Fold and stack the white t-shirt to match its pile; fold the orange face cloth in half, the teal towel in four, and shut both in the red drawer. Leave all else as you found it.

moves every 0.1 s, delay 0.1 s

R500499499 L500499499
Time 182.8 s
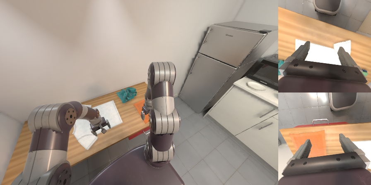C544 R523669351500600500418500443094e525549320 L435679323500600500418500443094e442565283 E466545

E509501
E532502
E566504
E599506
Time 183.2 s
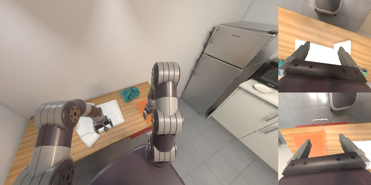C545 R542669347500600500410500457094e539549317 L451679333500600500410500456094e451565293 E475545

E624507
E636508
E633508
E615507
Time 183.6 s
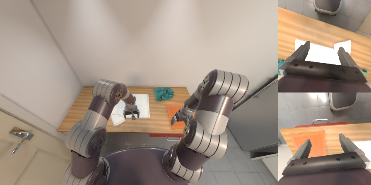C547 R599668311500600500401500511094e581548287 L514678347500600500401500510094e493564313 E507547

E584505
hold
hold
hold
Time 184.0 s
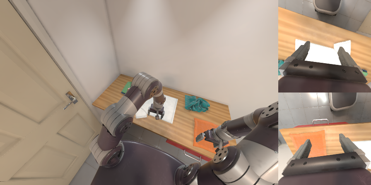C547 R615668290500600500405500532094e592548269 L540678343500600500405500532094e512564314 E519548

hold
hold
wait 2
L489499502
L479498505
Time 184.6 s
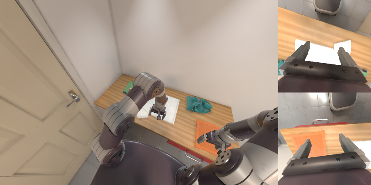C547 R615668289500600500405500533094e592548269 L540678342500600500405500532094e512563314 E520548

L468497508
L461496510
L458496511
L458496511
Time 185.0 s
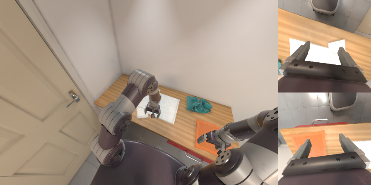C547 R615668289500600500405500533094e592548269 L525677347501600500405500532094e503560317 E520548

L458497511
L457497511
L458496511
L458496511
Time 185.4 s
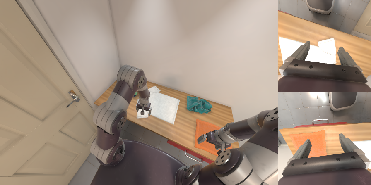C547 R615668289500600500405500533094e592548269 L509676351501600500405501532094e493558320 E520548

L458496511
L458497511
L457497511
L457497511
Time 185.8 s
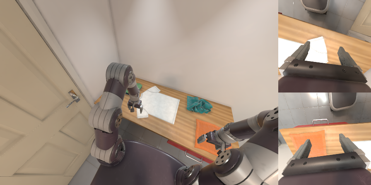C547 R615668289500600500405500533094e592548269 L492675355501600500405501532094e482557322 E520548

R499499499 L458496512
L458496512
L458496511
L458497511
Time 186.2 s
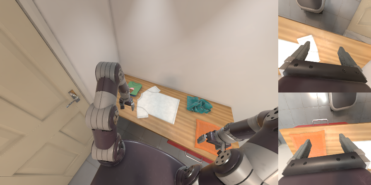C547 R615668289500600500405500533094e592548269 L475674360501600500405500532094e472557324 E520548

L458497511
L459497511
L466497509500500500500
L474497507
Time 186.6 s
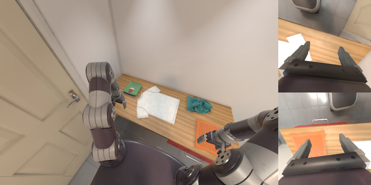C547 R615668289500600500405500533094e592548269 L458673364501600500405501532094e462558325 E520548

L485498504
hold
hold
hold
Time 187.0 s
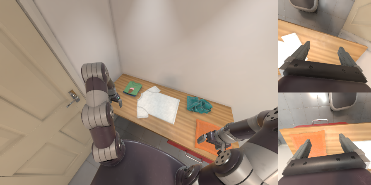C547 R615668289500600500405500533094e592548269 L452672366501600500405501532094e460559325 E520548

hold
hold
L500498499
hold
hold
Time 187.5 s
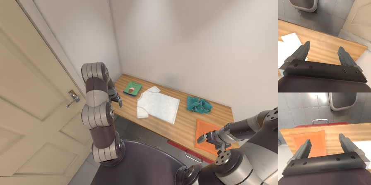C547 R615668289500600500405500533094e592548269 L453672366500600500405500532094e461559325 E520548

hold
R497502504500496500500 L504502498500504500500
R494506510500492500493 L509505498500509500493
R491510516500488500500 L514508497500514500500
